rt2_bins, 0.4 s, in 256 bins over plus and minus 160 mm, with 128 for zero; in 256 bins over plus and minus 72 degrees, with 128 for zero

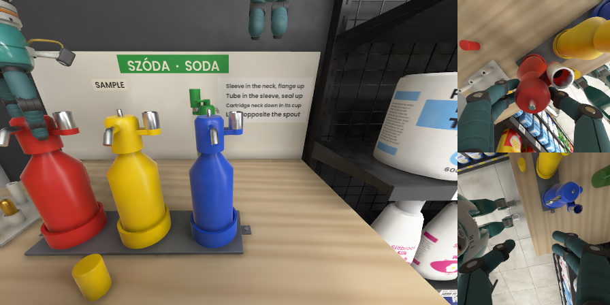R 366 -36 366, -1 1 -100, 98 -18 -1, 59, tips 0 -39 145, 12 38 147, -12 37 147. L 479 327 236, 0 1 -100, -60 -80 -1, 41, tips 0 29 144, 12 -29 146, -12 -29 146. Base. Camera 199 -1 302, 93 -1 -37, -1 -100 0

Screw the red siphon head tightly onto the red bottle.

0 128 128 128 128 128 128 134 128 128 128 128 128 128 128 128 128 128 128 134 128 128 128 162 128 153 136 128 107 134 128 108 133 128 128 128
